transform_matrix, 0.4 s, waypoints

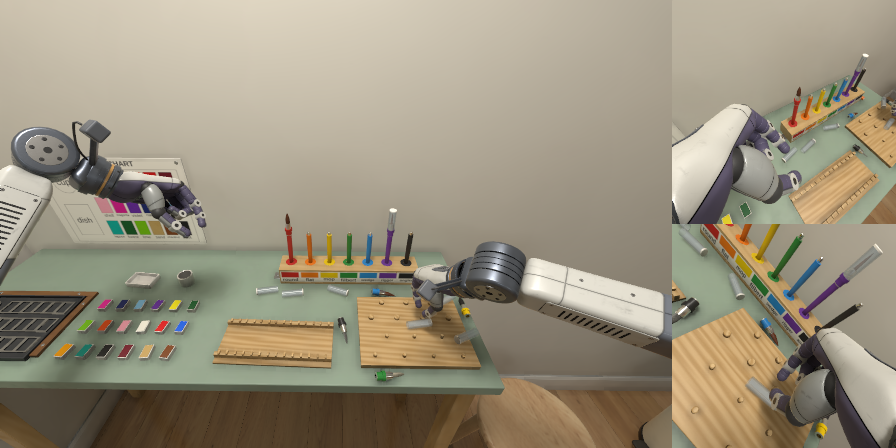R 553 -181 75, 1 2 -100, 94 33 2, 3, tips 16 34 122, 16 60 123, 6 43 71, -10 40 63, -21 39 56. L 585 280 262, -26 -57 -78, -95 31 8, 13, tips 15 -27 124, 15 -66 126, 6 -43 74, -10 -40 66, -21 -39 60. Base. Camera 139 1 558, 84 1 -55, 1 -100 0
right matrix: -0.329 0.944 0.012 0.553 0.944 0.329 0.021 -0.181 0.015 0.019 -1.000 0.075; gripper: 0.003; thumb: 0.016 0.034 0.122; index: 0.016 0.060 0.123; middle: 0.006 0.043 0.071; ring: -0.010 0.040 0.063; little: -0.021 0.039 0.056
left matrix: -0.195 -0.947 -0.255 0.585 -0.764 0.310 -0.566 0.280 0.615 0.085 -0.784 0.262; gripper: 0.013; thumb: 0.015 -0.027 0.124; index: 0.015 -0.066 0.126; middle: 0.006 -0.043 0.074; ring: -0.010 -0.040 0.066; little: -0.021 -0.039 0.060
base: 0.000 0.000 0.000

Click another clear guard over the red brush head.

right matrix: -0.248 0.966 -0.073 0.553 0.926 0.258 0.277 -0.181 0.286 0.001 -0.958 0.062; gripper: 0.014; thumb: 0.015 0.027 0.124; index: 0.015 0.067 0.125; middle: 0.006 0.043 0.074; ring: -0.010 0.040 0.066; little: -0.021 0.039 0.060
left matrix: -0.195 -0.947 -0.255 0.585 -0.765 0.310 -0.565 0.280 0.614 0.085 -0.784 0.262; thumb: 0.015 -0.026 0.124
